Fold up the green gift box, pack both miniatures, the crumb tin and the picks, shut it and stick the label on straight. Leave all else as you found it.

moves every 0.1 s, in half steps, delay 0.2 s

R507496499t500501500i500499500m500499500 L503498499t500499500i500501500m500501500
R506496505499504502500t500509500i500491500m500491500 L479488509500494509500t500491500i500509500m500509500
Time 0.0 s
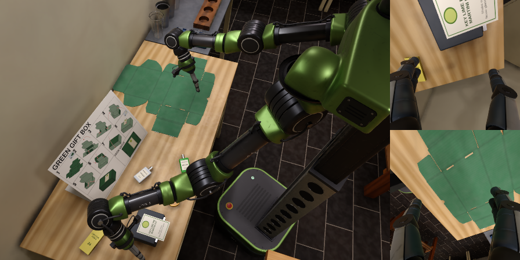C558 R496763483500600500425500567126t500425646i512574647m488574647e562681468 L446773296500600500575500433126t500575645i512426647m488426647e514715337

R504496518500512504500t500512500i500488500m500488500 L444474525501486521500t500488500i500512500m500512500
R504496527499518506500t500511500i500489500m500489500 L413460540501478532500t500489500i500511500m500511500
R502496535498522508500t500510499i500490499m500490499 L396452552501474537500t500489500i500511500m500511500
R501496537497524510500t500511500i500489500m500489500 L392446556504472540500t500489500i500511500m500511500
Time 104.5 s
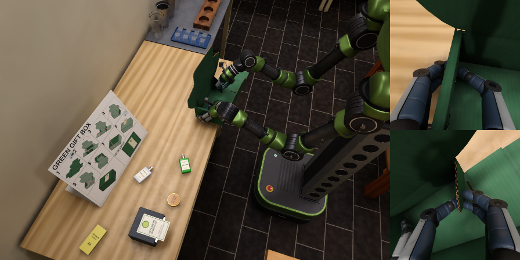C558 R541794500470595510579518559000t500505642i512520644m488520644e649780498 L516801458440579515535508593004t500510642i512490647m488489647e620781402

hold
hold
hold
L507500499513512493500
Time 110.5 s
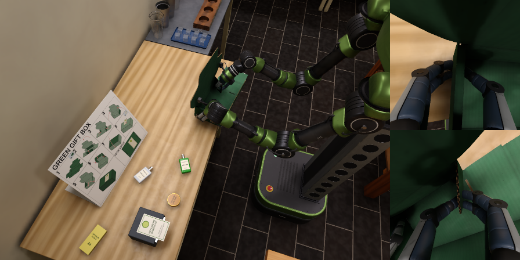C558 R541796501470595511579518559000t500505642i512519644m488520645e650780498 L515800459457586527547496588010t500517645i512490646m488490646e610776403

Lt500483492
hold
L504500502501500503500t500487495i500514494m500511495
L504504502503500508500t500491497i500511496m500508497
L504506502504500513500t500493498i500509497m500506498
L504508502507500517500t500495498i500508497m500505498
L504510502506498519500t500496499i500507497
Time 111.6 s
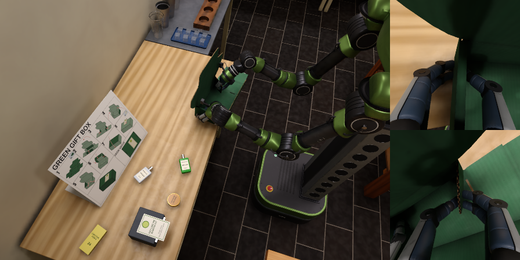C558 R541796501470595511579518559000t500505642i512520644m488520645e651780498 L515800458447580529546498589005t500514644i512492646m488492645e616779401

L504518500506498519500i500505498m500502499
Rt500515490m500484494 L504522500504498518500i500504499
Lt500496498
hold
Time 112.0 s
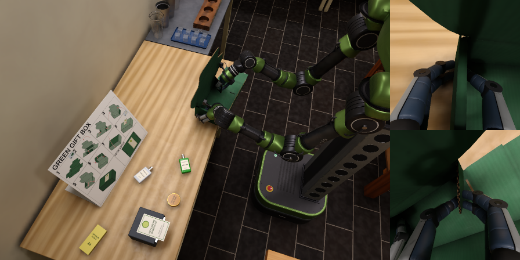C558 R541796501470595511579518559000t500505642i512520644m488520645e650780498 L515801458440574530545500589006t500516645i512493646m488492645e620781400

Lt500495498
Lm500502500
hold
hold
L506524501505498516500t500491497i500507497m500505498
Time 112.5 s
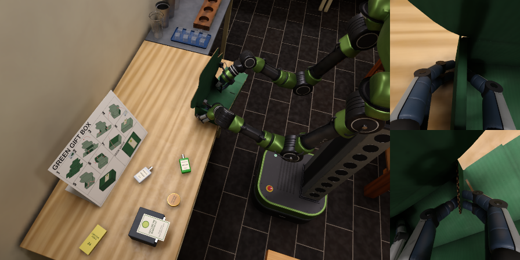C558 R541796501470595511579518559000t500505642i512520644m488520645e650780498 L515801458440574530545501589006t500516645i512493646m488493645e620781400

L506526501504496518500t500486494i500511495m500509496
L506528501503494520500
L507530499503494520500t500486494i500511495
L507532499504494522500
L507534499504494522500
hold
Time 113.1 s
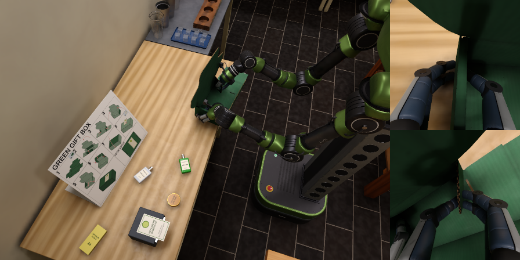C558 R541796501470595511579518559000t500505642i512520644m488520645e650780498 L515801458439574529544502590005t500516644i512494646m488494645e620781400

L506536501505494521500
hold
hold
hold
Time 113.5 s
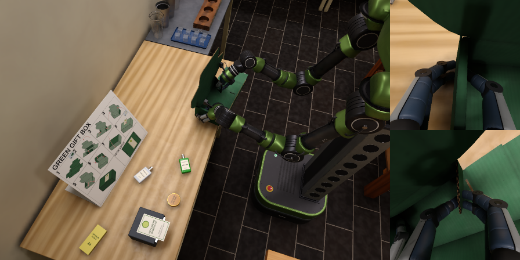C558 R541796501470595511579518559000t500505642i512520644m488520645e650780498 L515801458438573528544502590004t500516645i512495645m488495645e620781400

R507500499500490500500t500511493i500492498m500488495 L504526500504496518500t500482492i500512494m500509495
R511496501500482500500t500504498i500497500m500496499 L502516501502498513500t500478490i500515493m500513494
R511494501500482500500t500499500i500501500m500501500 L500506500503498508500t500478489i500516492m500513493
R509492500500486500500t500498500i500502500m500502500 L500498500503498504500t500478489
R512474504500482500500i500502500 L500496500
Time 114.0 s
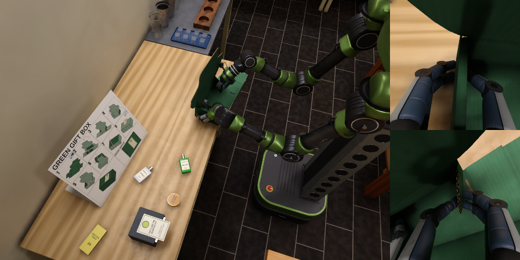C558 R541796502469595510576518562000t500504643i512520644m488520645e651780499 L515801458439574528544502590004t500516644i512495645m488495645e620781400

R516452508500472500500m500501500
R519436512500464500500 L501496498
R520430513499464502500i500499500
R526436511497468501500i500498500
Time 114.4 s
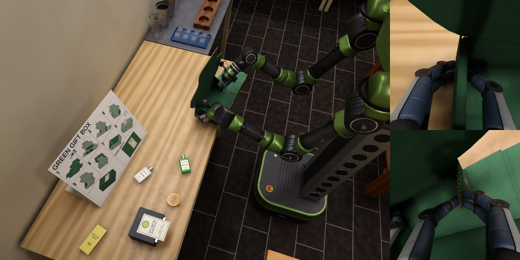C558 R543793502469595507569518570003t500502643i512522644m488522645e650780500 L514800458440575528544501590004t500515644i512495646m488495645e620781400

R537442511496478503500i500496500
R567450510494496508500t500495501i500497500m500498500 L500500500499500502500
R595456513494516512500t500485502i500498501m500498501
R613472516493532517500t500484502i500498502m500496501
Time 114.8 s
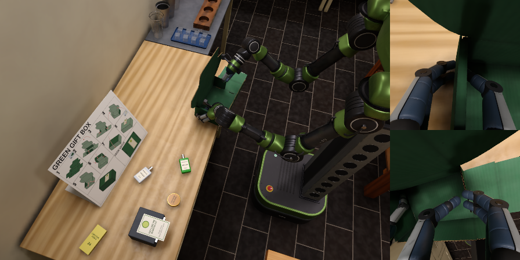C558 R547782504467594500555519581002t500502643i512521644m488523645e647778503 L514800458439574528544502590004t500515644i512495646m488495645e620781400

R615488522492540519500t500487502i500497502m500496501
R614508524492542520500i500496501m500494500
R611524524490542519500m500495500
R614534524490542519500m500497500
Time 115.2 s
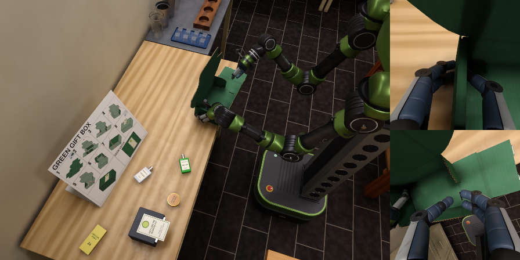C558 R562777506459591501563527573014t500487645i512518646m488519646e662784501 L514800458439574528544502590004t500515644i512495646m488495645e620781400

R617538523490542519500t500499500
R624534522490542519500
R620528520490540519500 L503500499
R590518513494530515500
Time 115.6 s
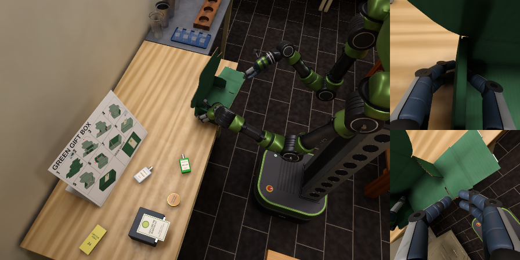C558 R580781511450586507574539554013t500484645i512515646m488515646e690787494 L514800458439574528544502590004t500515644i512495646m488495645e620781400

hold
hold
R505502503500502500500
R502500501
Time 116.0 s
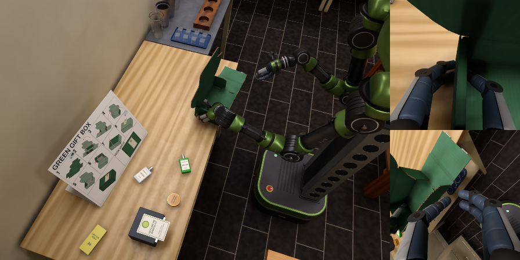C558 R595785513444582512579548539014t500484645i512515646m488515646e714782484 L515800458439574528544502590004t500515644i512495646m488495645e620781400

hold
hold
R501498507500496496500 L510498494502494501500
R498496517499490488500 L520496488500488500500
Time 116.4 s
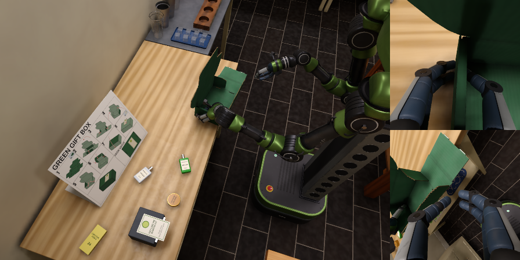C558 R596785514444582513579548538014t500484645i512515646m488515646e714781483 L514800458439574528544502590004t500515644i512495646m488495645e620781400

R494494529499482481500 L532496483500484500500
R493490535499478477500 L537496481500482500500
R495490536499478477500 L537498481500482500500
R497490532499480479500 L534498482500484500500
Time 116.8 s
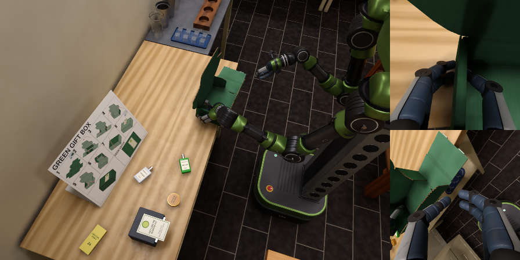C558 R595785515448585510580544541014t500484645i512515646m488515646e709783484 L517800456438574525539502592004t500515644i512495646m488495645e623782400

R498494521500486487500 L527498487500488500500
hold
hold
hold
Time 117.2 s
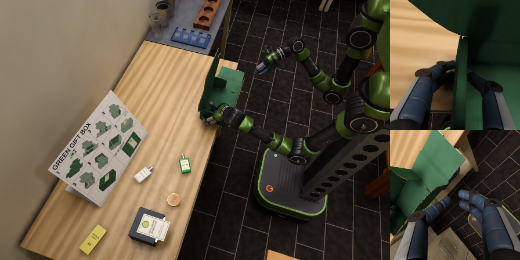C558 R594783521457590505579535550014t500484645i512515646m488515646e694786489 L522800454436575520531502595004t500515644i512495646m488495645e630784398

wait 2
R503498499
R503500499t500491500i500509500m500509500 Lt500489496i500509496m500507497
R502502501502498501500t500483500i500518500m500517500 L500494500t500501500i500501500m500501500
Rt500476500i500524500m500525500 Lt500501500i500499500m500499500
